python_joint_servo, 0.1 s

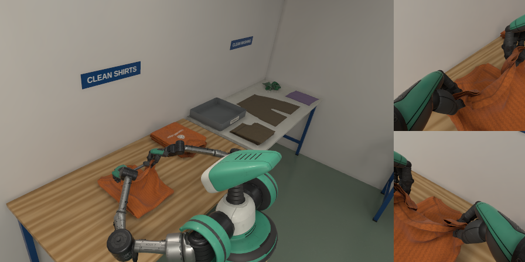R joints 87 44 -70 95 54 -54 52, 667 -96 945, 20 29 -93, 96 12 24, 0, tips 14 37 126, 21 52 126, 5 51 126, -13 47 122, -28 49 110. L joints 85 39 -65 92 54 -59 46, 666 78 945, 16 -25 -95, -96 17 -21, 1, tips 15 -35 125, 20 -51 126, 3 -51 126, -13 -48 121, -28 -49 109. Torso joints 180. Base. Camera -252 806 1964, 49 -71 -51, -77 -62 11
right.servo_j([1.516, 0.765, -1.215, 1.665, 0.940, -0.934, 0.902])
right.gripper.move(0.000)
right.move_thumb(0.014, 0.037, 0.126)
right.move_index(0.021, 0.052, 0.126)
right.move_middle(0.005, 0.051, 0.126)
right.move_ring(-0.013, 0.047, 0.122)
right.move_little(-0.028, 0.049, 0.110)
left.servo_j([1.482, 0.676, -1.138, 1.613, 0.944, -1.029, 0.799])
left.gripper.move(0.001)
left.move_thumb(0.015, -0.035, 0.125)
left.move_index(0.020, -0.051, 0.126)
left.move_middle(0.003, -0.051, 0.126)
left.move_ring(-0.013, -0.048, 0.121)
left.move_little(-0.028, -0.049, 0.109)
torso.move(0.180)
base.move(0.000, 0.000, 0.000)

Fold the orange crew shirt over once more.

right.servo_j([1.516, 0.768, -1.214, 1.670, 0.939, -0.935, 0.905])
right.move_thumb(0.019, 0.075, 0.108)
right.move_index(0.019, 0.032, 0.117)
right.move_middle(0.005, 0.041, 0.121)
right.move_ring(-0.013, 0.048, 0.122)
right.move_little(-0.027, 0.049, 0.110)
left.servo_j([1.482, 0.678, -1.137, 1.619, 0.943, -1.031, 0.802])
left.gripper.move(0.000)
left.move_thumb(0.019, -0.071, 0.109)
left.move_index(0.019, -0.032, 0.117)
left.move_middle(0.004, -0.042, 0.121)
left.move_ring(-0.013, -0.047, 0.121)
left.move_little(-0.028, -0.050, 0.109)
base.move(0.023, 0.000, 0.000)
